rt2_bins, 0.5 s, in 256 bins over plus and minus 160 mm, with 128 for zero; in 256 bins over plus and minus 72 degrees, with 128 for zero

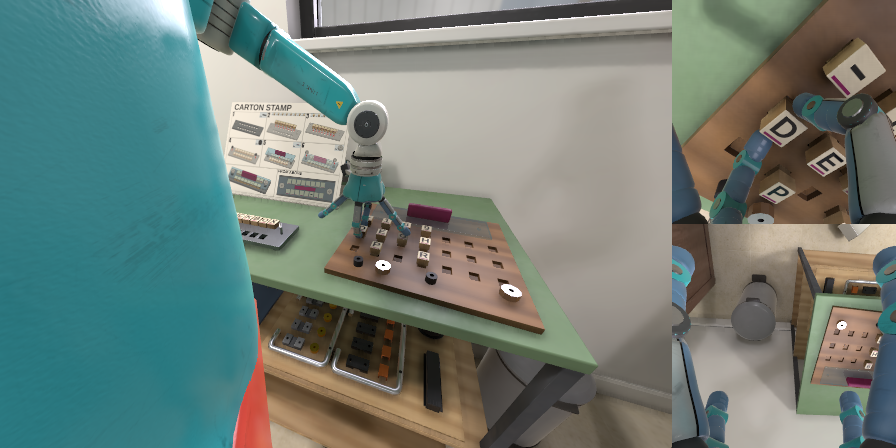R 450 -108 410, -1 0 -100, 0 100 0, 126, tips 0 -73 123, 72 0 123, 0 72 123, -72 0 123. L 384 417 32, 0 0 -100, 79 62 0, 25, tips 0 17 124, 98 0 107, 0 -21 124, -94 0 110. Base. Head 60 30. Camera 122 78 287, 43 75 -50, 87 -50 0

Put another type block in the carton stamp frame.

0 128 128 128 128 128 128 0 128 128 128 128 128 128 128 128 128 128 128 128 128 128 128 128 128 128 242 128 128 128 130 128 126 128 133 127 127 128 127 128 128 128 128 128
